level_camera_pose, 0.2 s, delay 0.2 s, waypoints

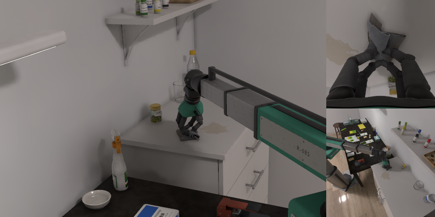R 58 697 1640, -13 94 32, -93 0 -38, 1, tips 18 -7 144, 18 10 144, -18 6 147, -18 -3 146. Camera 1579, -2 34 94, 100 6 0
R514674660487594532407500462001t500500500i500500500m500500500r500500500

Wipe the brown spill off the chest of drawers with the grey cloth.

R515664660487594532407500462000t500526484i500463474m500456464r500542466
